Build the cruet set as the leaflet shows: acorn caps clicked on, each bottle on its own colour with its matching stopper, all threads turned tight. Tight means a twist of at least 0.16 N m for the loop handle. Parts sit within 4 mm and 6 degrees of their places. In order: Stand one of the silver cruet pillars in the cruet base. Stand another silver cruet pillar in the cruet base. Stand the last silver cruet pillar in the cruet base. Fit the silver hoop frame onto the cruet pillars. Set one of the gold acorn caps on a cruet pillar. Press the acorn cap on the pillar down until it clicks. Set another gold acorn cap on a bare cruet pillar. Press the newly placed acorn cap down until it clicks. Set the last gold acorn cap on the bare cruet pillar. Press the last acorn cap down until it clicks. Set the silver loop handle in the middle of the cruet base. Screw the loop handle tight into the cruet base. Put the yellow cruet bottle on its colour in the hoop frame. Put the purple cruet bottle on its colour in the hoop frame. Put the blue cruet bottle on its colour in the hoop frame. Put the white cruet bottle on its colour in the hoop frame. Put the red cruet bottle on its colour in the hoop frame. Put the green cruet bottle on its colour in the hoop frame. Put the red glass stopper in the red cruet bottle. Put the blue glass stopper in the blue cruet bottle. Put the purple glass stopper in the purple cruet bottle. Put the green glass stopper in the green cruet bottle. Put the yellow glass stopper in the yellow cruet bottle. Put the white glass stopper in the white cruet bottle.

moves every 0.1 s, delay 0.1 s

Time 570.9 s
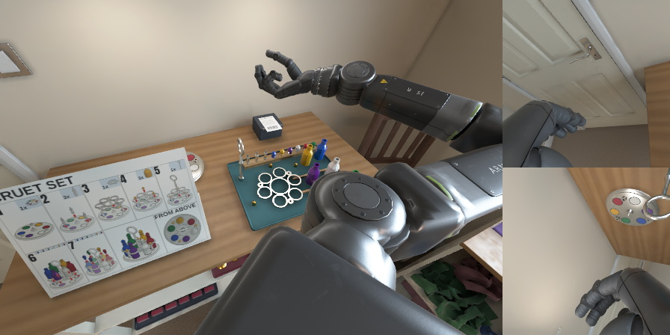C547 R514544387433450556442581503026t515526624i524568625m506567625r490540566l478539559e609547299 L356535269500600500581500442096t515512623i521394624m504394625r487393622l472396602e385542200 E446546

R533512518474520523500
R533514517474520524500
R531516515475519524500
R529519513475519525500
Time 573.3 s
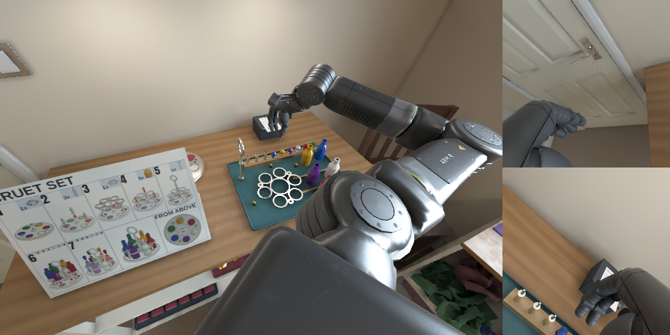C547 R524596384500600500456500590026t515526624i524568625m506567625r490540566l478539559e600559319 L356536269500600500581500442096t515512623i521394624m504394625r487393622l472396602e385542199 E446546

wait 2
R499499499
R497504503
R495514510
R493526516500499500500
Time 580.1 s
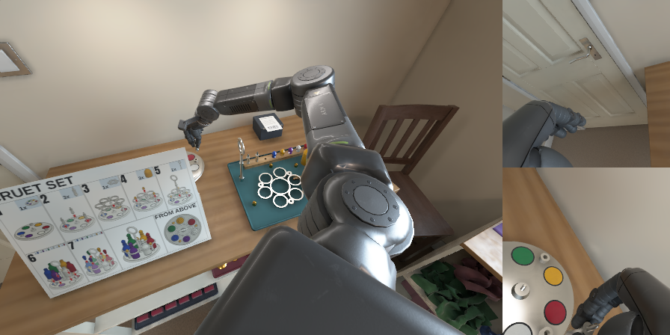C547 R442625396500600500417501556003t516537624i523554625m506556626r490543556l478542551e530552359 L356535269500600500581500442096t515512623i521394624m504394625r487393622l472396602e385542199 E446546

R447506497501492500500
R448506498501493500500e444512491
R456507498500495501500e450513489
R467508498500497501500
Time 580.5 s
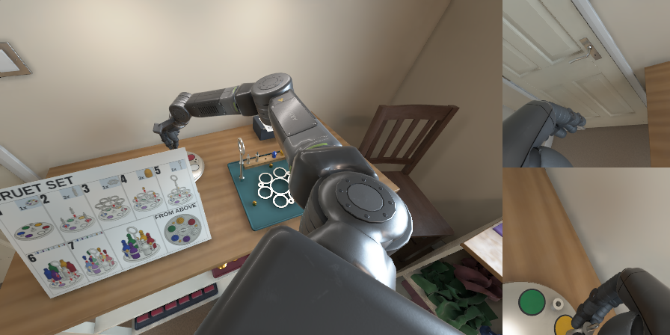C547 R419628396501600500411501546003t516537624i523554625m506556626r490543556l478542551e508557356 L356535269500600500581500442096t515512623i521394624m504394625r487393622l472396602e386542199 E446546

R483505499
R495501499t498508498i500498499m500493497
Rt498507498m500494497
Rt498506498
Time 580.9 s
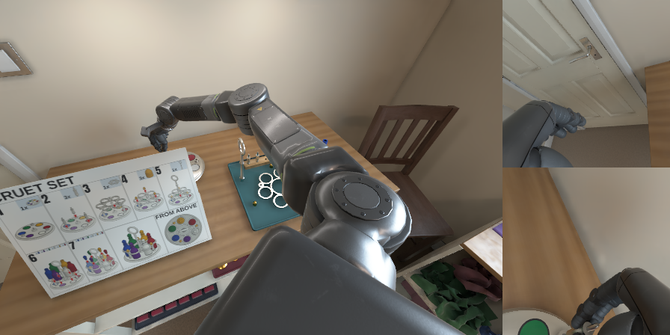C547 R413631396500600499410500545003t516537624i524554625m507556626r490543556l478542551e503560354 L356536269500600500581500442096t515512623i521394624m504394625r487393622l472396602e386542199 E446546

Ri500499500m499494497
R500498499r499500500
R500499499501500500500
R500502499502500500500
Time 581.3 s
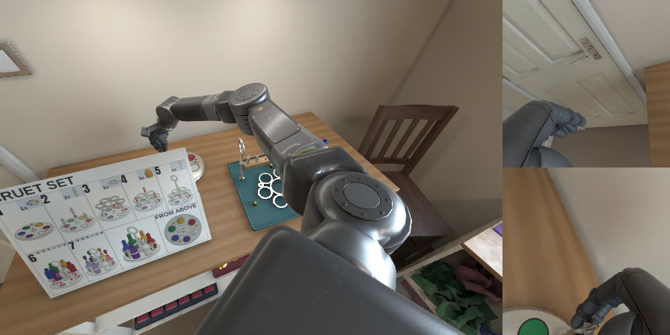C547 R413630396500600500411500545003t516537624i524554625m506556625r490543556l478542551e503560354 L356536269500600500581500442096t515512623i521394624m504394625r487393622l472396602e386542199 E446546

R499503499502500500500
R499504498502500500500
R499504499502500500500t499508497
R500504500
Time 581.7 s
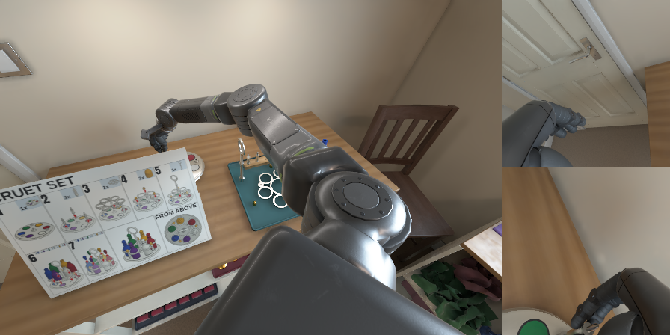C547 R412632396500600503411499545003t516537624i524554625m506556625r489543556l478542551e502560353 L356536269500600500581500442096t515512623i521394624m504394625r487393622l472396602e386542199 E446546

R500504501
R500504500
R501504498
R501498499t499509498i499498499m500493497
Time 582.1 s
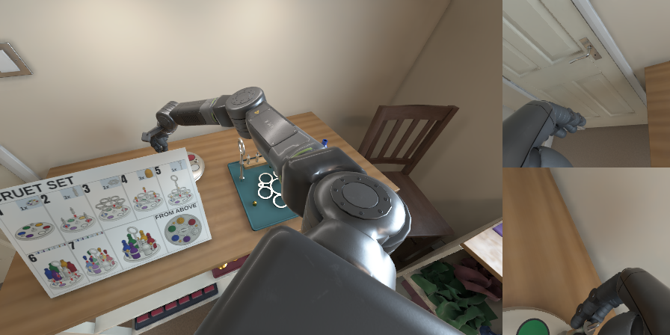C547 R412634397500600503411498545003t516537624i524554625m506556625r489543556l478542551e501562353 L356536269500600500581500442096t515512623i521394624m504394625r487393622l472396602e386542199 E446546

hold
Rt499509497
hold
hold
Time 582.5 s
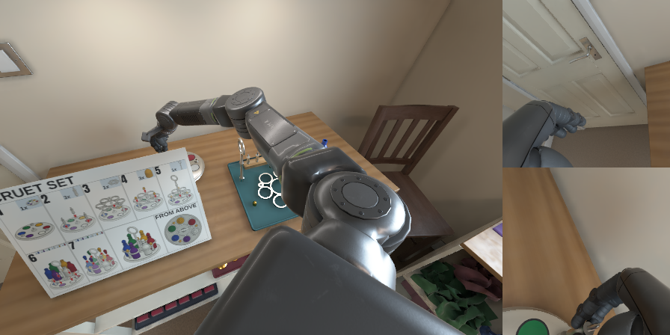C547 R412634397500600503411499545003t516537624i524554625m506556625r489543556l478542551e501562353 L356536269500600500581499442096t515512623i521394624m504394625r487393622l472396602e386542199 E446546

hold
R501494498t498506498i500499499m500494497
R501490498
R501491499i500499500
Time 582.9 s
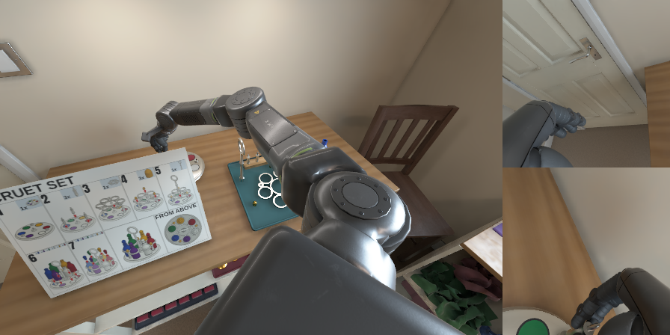C547 R412633396500600503410499545003t516537624i524554625m506556625r489543556l478542551e502560353 L356536269500600500581500442096t515512623i521394624m504394625r487393622l472396602e386542199 E446546

hold
hold
hold
hold
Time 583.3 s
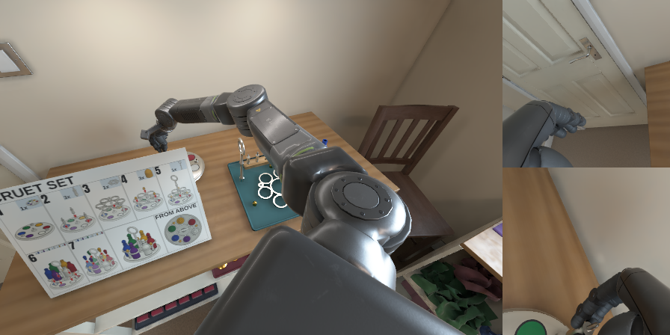C547 R412632396500600503410499545003t516537624i524554625m507556625r489543556l478542551e502560353 L356536269500600500581500442096t515512623i521394624m504394625r487393622l472396602e386542199 E446546

hold
R501498498
hold
hold
R501498499
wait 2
R501500498
R501503497
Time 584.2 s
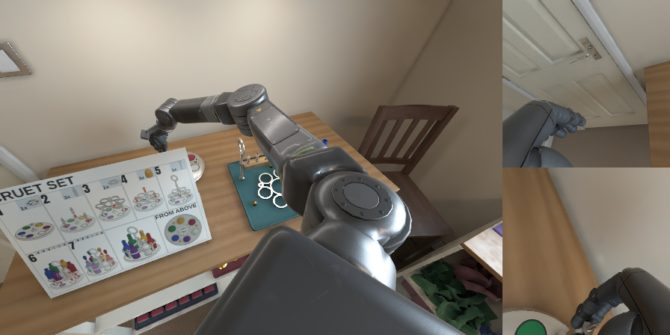C547 R412631396500600503411499545003t516537624i524554625m507556625r489543556l478542551e502560353 L356536269500600500581500442096t515512623i521394624m504394625r487393622l472396602e386542199 E446546

R501504497
R500504499
R500504500
R501504500
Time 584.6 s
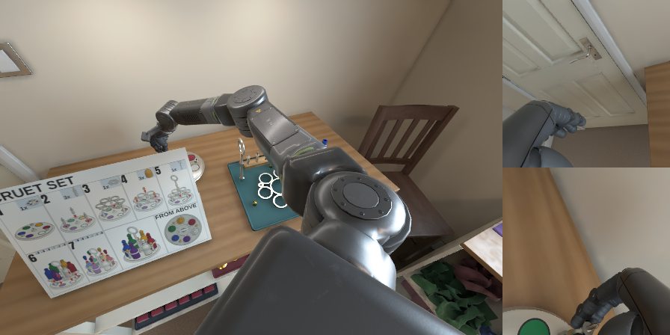C547 R412634396500600503410499545003t516537624i524554625m507556625r489543556l478542551e502562353 L356536269500600500581500442096t515512623i521394624m504394625r487393622l472396602e386542199 E446546

R501503499
R501503498
R501503498
hold
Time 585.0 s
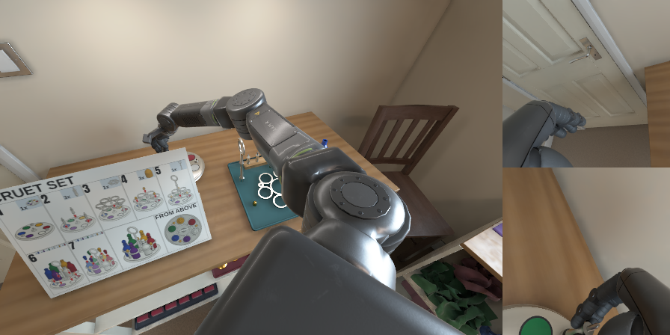C547 R412636396500600503411499545003t516537624i524554625m507556625r489543556l478542551e501563353 L356536269500600500581500442096t515512623i521394624m504394625r487393622l472396602e386542199 E446546

hold
R501499499500499500500t499505499m499495498
R501499499500498500500t500501500m500499500
R501499499500498500500t500499500i500501500m500501500
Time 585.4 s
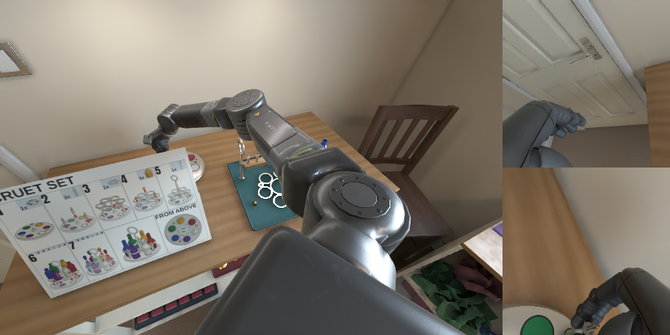C547 R412636396500600503410499544004t516536624i524554625m506556625r489543556l478542551e501563353 L356536269500600500581500442096t515512623i521394624m504394625r487393622l472396602e386542199 E446546

Rt500499500i500502500m500502500
R501497499500499500500t500498500i500503500m500502500
R501493499t500498500i500503500m500503500
R502479499t500494500i500508500m500506500r500499502l500499501
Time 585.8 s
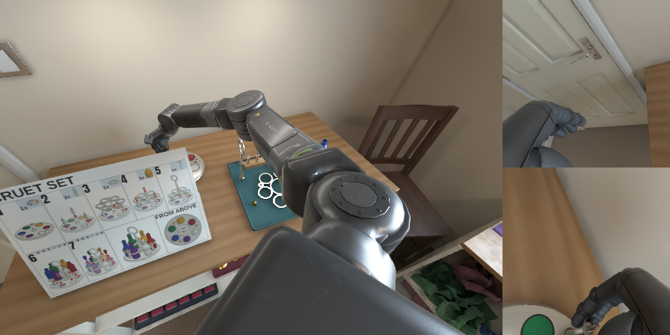C547 R412636396500600503409499542008t516534624i524556625m506559626r489543556l478542551e502563353 L356536269500600500581500442096t515512623i521394624m504394625r487393622l472396602e386542199 E446546

R506465498t500492500i500510500m500508500r500498504l501498503
R519459498500501500500r501497505l501498505e524473511
R534464498t499497500i500505500r500499506l500500504e538474512
R546477498500502500500l500500503e549480510
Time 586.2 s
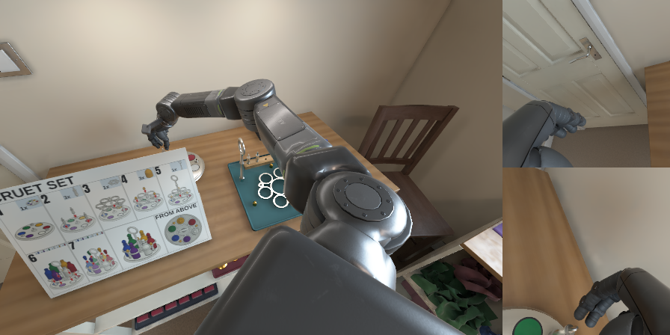C547 R418622396500600503410499543024t516527624i524566625m506567626r490540560l478539555e513553357 L356536269500600500581500442096t515512623i521394624m504394625r487393622l472396602e386542199 E446546

R553490498499503500500r500500504
R555499498499503500500r500500502l501500502
R555502498499503500500r500500502
R555502498499503499500l500500502
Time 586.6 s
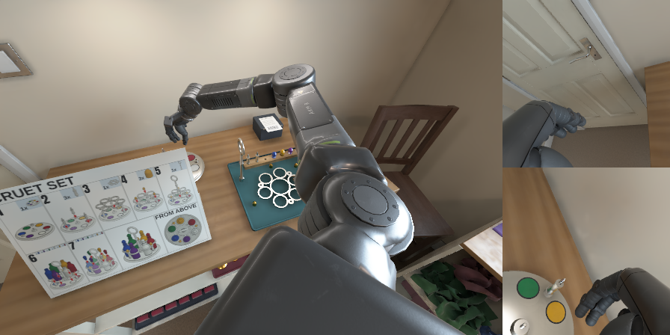C547 R439619396500600503411498546026t515526624i524567625m506567626r490540565l478540558e536550359 L356536269500600500581500442096t515512623i521394624m504394625r487393622l472396602e385542199 E446546

R555502497499503499500
R555502497499504500500l500499501
R555502497499504500500
R556503498499504500500
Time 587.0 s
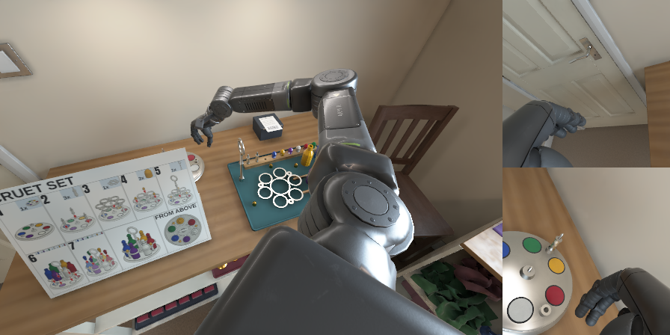C547 R462621395500600502414499551026t515526624i524568625m506567626r490541566l478539559e557552355 L356536269500600500581500442096t515512623i521394624m504394625r487393622l472396602e385542199 E446546

R555503498499503500500
R555502498499503499500
R554501497499503499500
R554503497499503500500
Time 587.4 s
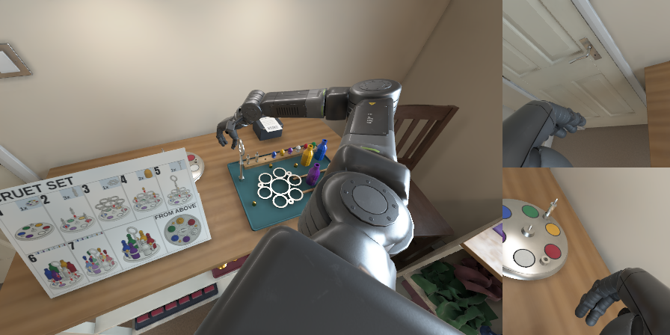C547 R486622395500600501417500555026t515526624i524568625m506567626r490541566l478539560e575553346 L356536269500600500581500442096t515512623i521394624m504394625r487393622l472396602e385542199 E446546

R553504497e536507472 Le501500500
R545506498500502500500
R534509498
R519506499
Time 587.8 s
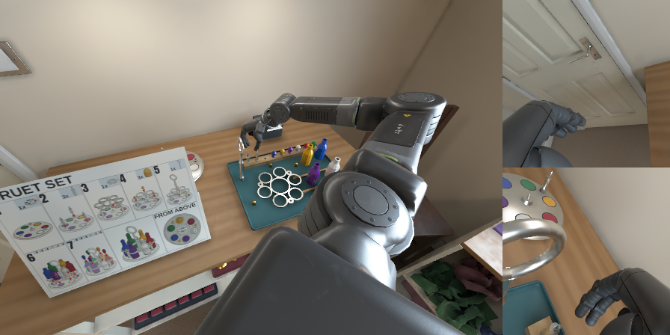C547 R506624394500600500418499558026t515526624i524568625m506567626r490541566l478539560e588554336 L356535269500600500581500442096t515512623i521394624m504394625r487393622l472396602e385541199 E446546

hold
hold
hold
hold
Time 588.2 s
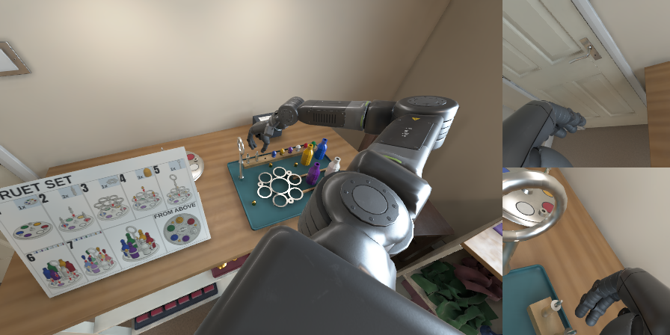C547 R510625394500600500419500558026t515526624i524568625m506567626r490541566l478539560e588554335 L356535269500600500581500442096t515512623i521394624m504394625r487393622l472396602e385541199 E446546

hold
R499499499
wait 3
R499510500
R498522501500499500500
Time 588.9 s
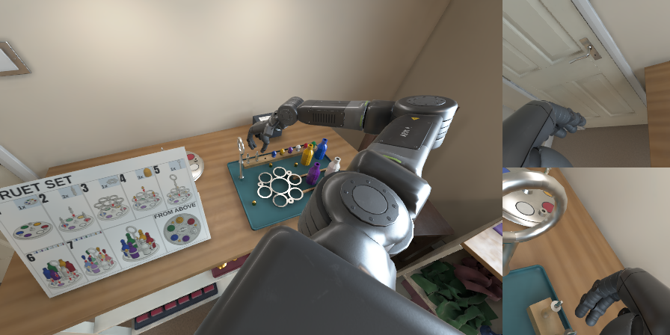C547 R509627395500600500419500558026t515526624i524568625m506567626r490541566l478539560e588554336 L356535269500600500581500442096t515512623i521394624m504394625r487393622l472396602e385541199 E446546

R499527501
R500524500
R500514499
R500504499
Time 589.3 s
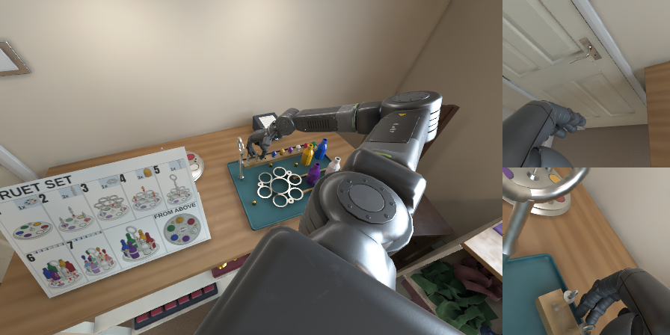C547 R509637395500600500418500557026t515526624i524568625m506567626r490541566l478539560e584554339 L356535269500600500581500442096t515512623i521394624m504394625r487393622l472396602e385541199 E446546

hold
hold
Rt500505500i500496500m500494500
hold
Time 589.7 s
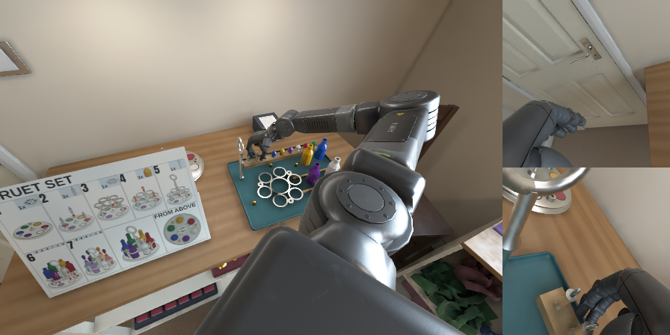C547 R509637395500600500418500557024t515527624i524567625m506566626r490541566l478539560e584554339 L356535269500600500581500442096t515512623i521394624m504394625r487393622l472396602e385541199 E446546

Rt500505500i500496500m500494500
Rt500505500i500495500m500494499
Rt500504500m500494500
Rt500504500i500495500m500495500
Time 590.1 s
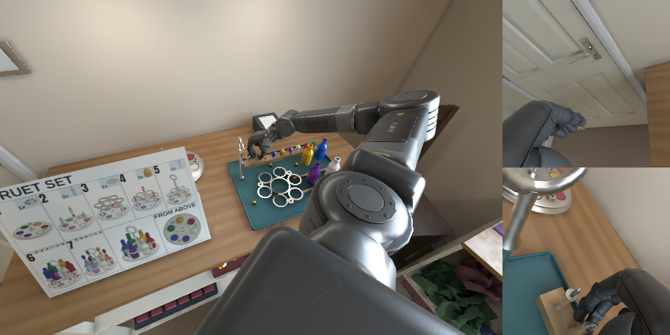C547 R509637395500600500418500557012t515533624i524561625m506558625r490541566l478539560e584554339 L356535269500600500581500442096t515512623i521394624m504394625r487393622l472396602e385541199 E446546

Rt500505500i500495500m500495500
Rt500500499i500495500m500500499
Rt500499500i500495500m500500499
Ri500495500
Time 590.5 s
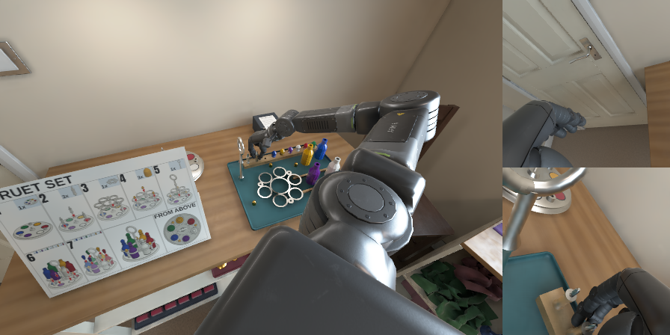C547 R509637395500600500418500557007t515534624i524555626m506556625r490541566l478539560e584554339 L356535269500600500581500442096t515512623i521394624m504394625r487393622l472396602e385541199 E446546

Rt500505499i499499499m500497499
Rt501510497i499499498m500495498r500500498l501500498
Rt501511497r500500497
Ri499497499l501501497
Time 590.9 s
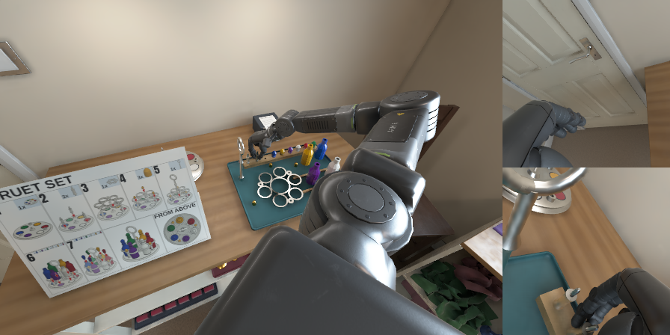C547 R509637395500600500418500557004t515536624i524555625m507555625r490540564l479539558e584554339 L356535269500600500581500442096t515512623i521394624m504394625r487393622l472396602e385541199 E446546

R499498499t501508498r500500497
R499496499t500507498r500500497l501501498
R499493499l500500498
R500489499r500500497l500500498
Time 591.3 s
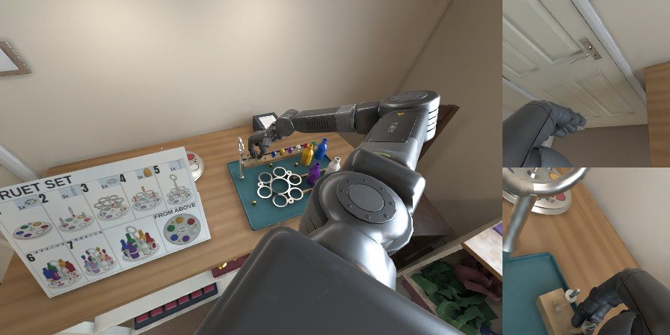C547 R509636395500600500418500557004t516536624i524555625m507555625r490540561l479540555e584554339 L356535269500600500581500442096t515512623i521394624m504394625r487393622l472396602e385541199 E446546

R499482499
R497471499r500501497l500501498
R487468502500498500500
R470476506500494500500
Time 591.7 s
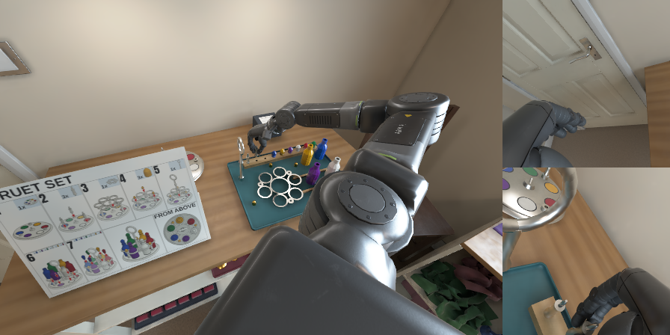C547 R507626395500600500418500557004t516536624i524555625m507555625r490541558l478541553e586554338 L356535269500600500581500442096t515512623i521394624m504394625r487393622l472396602e385541199 E446546

R456487510500490500500t500508498m499495498r500501499l500501499
R450496511500488500500t500509497i499496499r500501499
R448501509500486500500t500508498l500501499e456495529
R449502504500485500500r499501499e454493527
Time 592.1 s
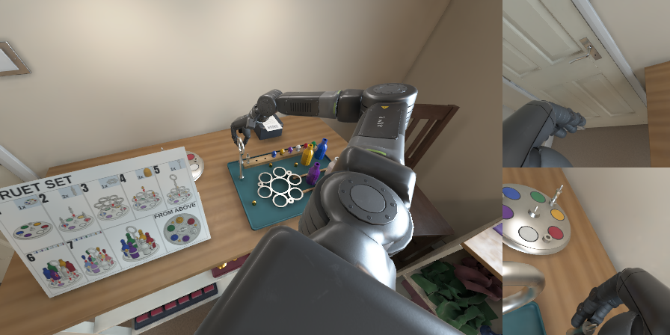C547 R487624400500600499409500542004t516537624i524555626m506555625r490542557l478542552e570553349 L356535269500600500581499442096t515512623i521394624m504394625r487393622l472396602e385541199 E446546

R450501497501484500500t500509497m500495498
R451502490501483500500t500510496i499495498
R452502482500482500500t500511496m500494497
R454502477500482501500t499507498i499497499m500495498
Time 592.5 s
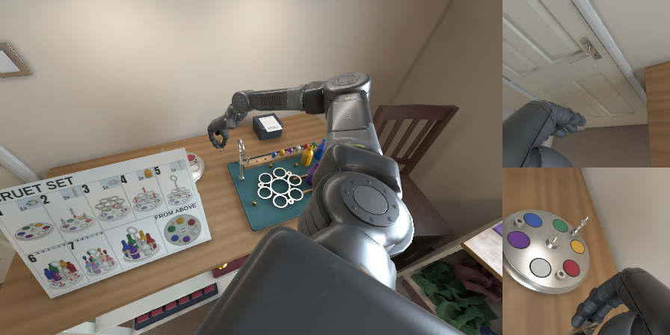C547 R468626398501600500402501521003t515537624i524555625m506555625r489543556l478542551e556552355 L356536269500600500581500442096t515512623i521394624m504394625r487393622l472396602e385542199 E446546

R456502473500483501500
R458502471500483500500e465500506
R459501468500483500500
R460500467501484501500
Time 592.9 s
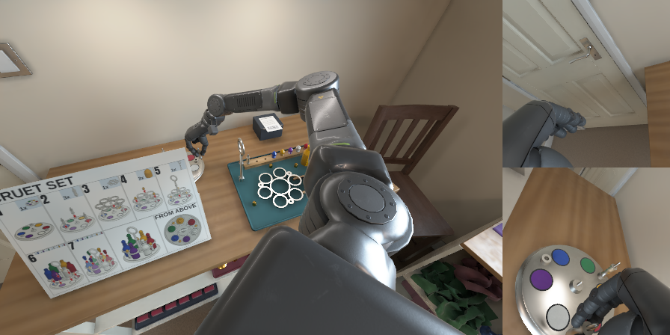C547 R447627385500600500400500492004t515536624i524555626m507555625r489543556l478542551e538553359 L356536269500600500581500442096t515512623i521394624m504394625r487393622l472396602e385541199 E446546

R462502466500486501500
R462502467500488500500
R465504469500490500500e465504499
R471505475500494500500e471503498
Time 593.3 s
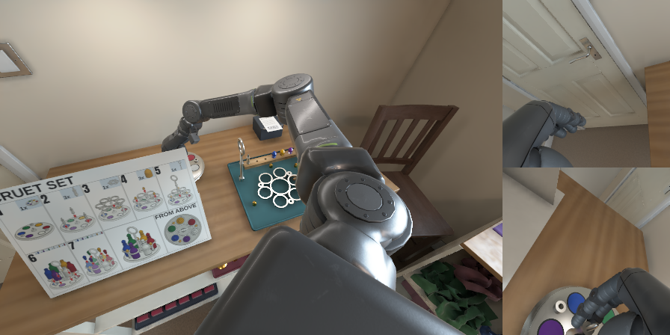C547 R433629372500600500403500475004t515536624i524555626m507555625r489543556l478542551e528555359 L356536269500600500581500442096t515512623i521394624m504394625r487393622l472396602e385541199 E446546

R482504484500498500500e482502498
R492501491500499501500
hold
hold
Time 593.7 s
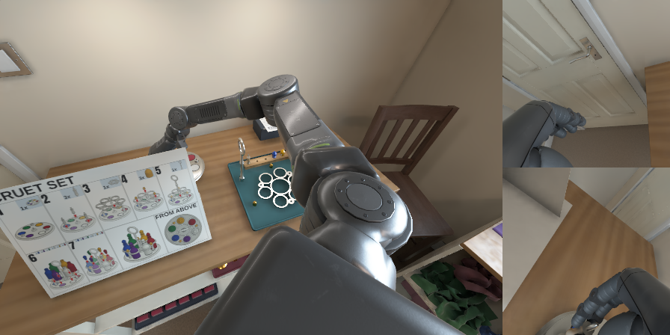C547 R427631367500600500404500471004t515536624i524555626m507555625r489543556l478542551e520556358 L356536269500600500581500442096t515512623i521394624m504394625r487393622l472396602e386541199 E446546

hold
hold
hold
R501499499
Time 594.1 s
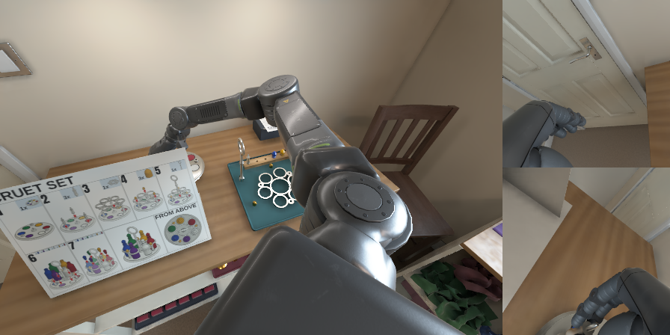C547 R427631367500600500404499471004t515536624i524555626m507555625r489543556l478542551e520556358 L356536269500600500581500442096t515512623i521394624m504394625r487393622l472396602e386541199 E446546

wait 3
R501500499
R501502499
R501504499
R501504499
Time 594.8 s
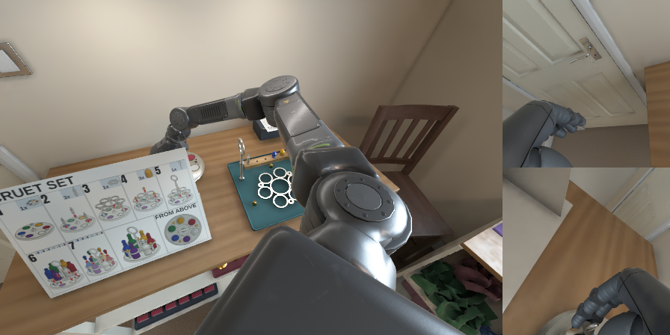C547 R427632367500600500404499471004t515536624i524555626m507555625r489543556l478542551e520557358 L356536269500600500581500442096t515512623i521394624m504394625r487393622l472396602e385541199 E446546

R500504500
R499504500
R499504500
R500503500
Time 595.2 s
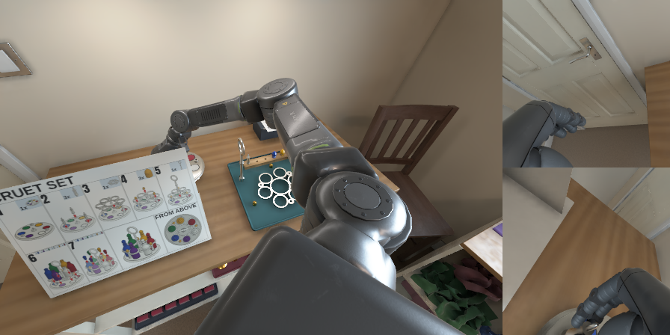C547 R427634367500600499404499471004t515536624i524555626m507555625r489543556l478542551e519558358 L356536269500600500581500442096t515512623i521394624m504394625r487393622l472396602e385541199 E446546

R500503499
R501503498
R501503499
R501501499
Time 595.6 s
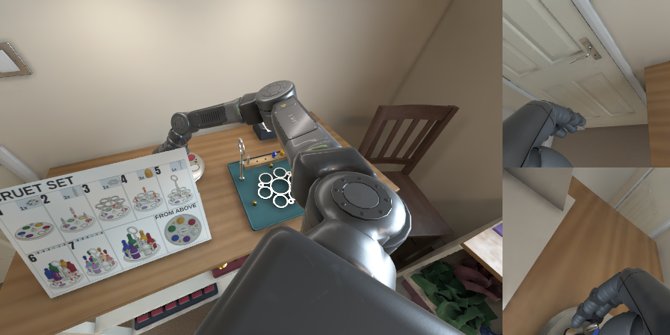C547 R427636367500600499404499471004t515536624i524555626m507555625r489543556l478542551e519560358 L356536269500600500581500442096t515512623i521394624m504394625r487393622l472396602e385541199 E446546

hold
hold
hold
R501499499500499499500t499503499i500499500m500497499
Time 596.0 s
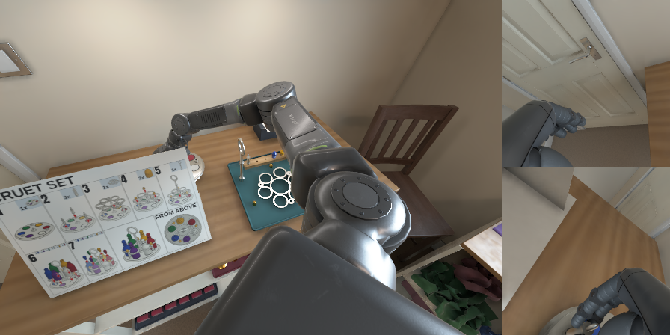C547 R427636367500600500404499471004t515536624i524555626m507555625r489543556l478542551e519560358 L356536269500600500581500442096t515512623i521394624m504394625r487393622l472396602e385541199 E446546

R501499499500498499500t500501500i500500501m500499500
R500499499500498500500t500499500i500501500m500501500
Rt500498500i500502500m500502500
R501498499501499500500t500498500i500502499m500503500
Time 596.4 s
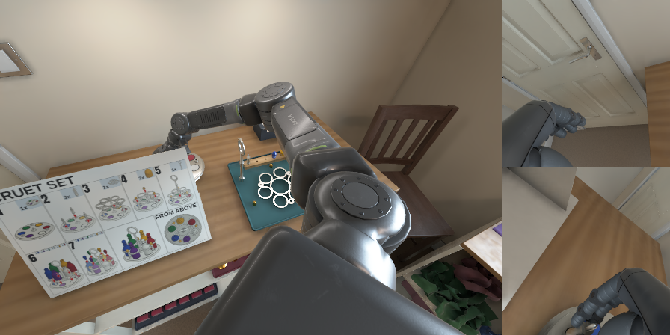C547 R427637367500600499405500469007t515534625i524557626m507556626r489543556l478542551e518560358 L356536269500600500581500442096t515512623i521394624m504394625r487393622l472396602e386541199 E446546

R501494499t500497500i500503500m500503500
R501480499t500492500i500509500m500509500r500499502l501498502
R504466501i500509500m500509500r500498506l500499503e509481502
R514459505500501500500l501498505
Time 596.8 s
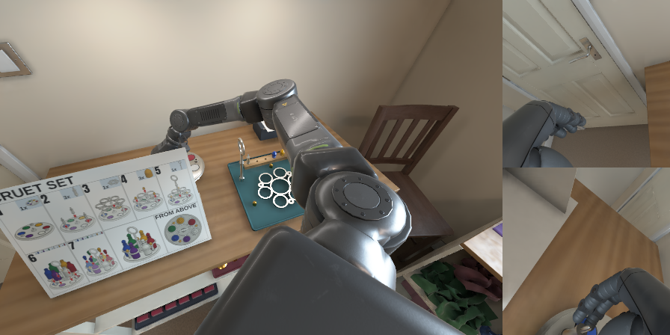C547 R427629368500600500405500469022t515528625i524565626m507565626r490541559l478541553e520556358 L356536269500600500581500442096t515512623i521394624m504394625r487393622l472396602e386541199 E446546

R526462510499502500500l500499503
R538472516499504500500r500500502l500500503
R545485519500506500500r500500502l500500502
R548494520500507500500e542495497
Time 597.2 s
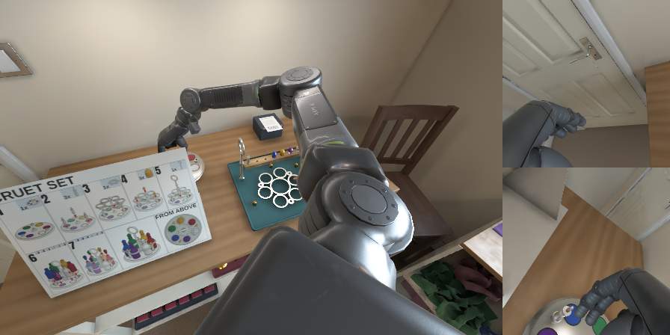C547 R439618373500600500404500473026t515526625i524567626m507567626r490541563l478540557e531551359 L356536269500600500581500442096t515512623i521394624m504394625r487393622l472396602e385541199 E446546

R549498518500508500500r500500502l501500501
R549498517500508500500r500500502l501500501
R550499516500508499500
R551498514500508499500
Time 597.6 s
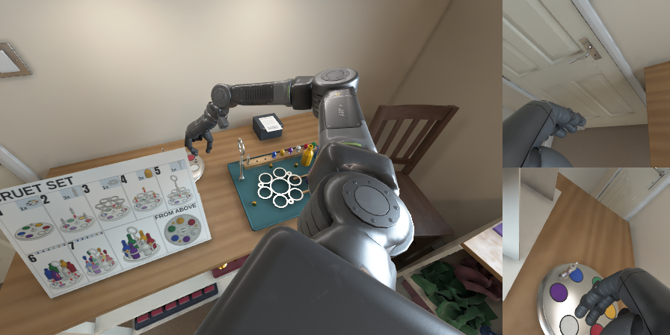C547 R460617381499600500401499484026t515526625i524567626m507567626r490541565l478540559e549551357 L356536269500600500581500442096t515512623i521394624m504394625r487393622l472396602e385541199 E446546

R551499513500508500500l500499501
R552499512500508500500
R551500511500507500500
R550503510500506500500
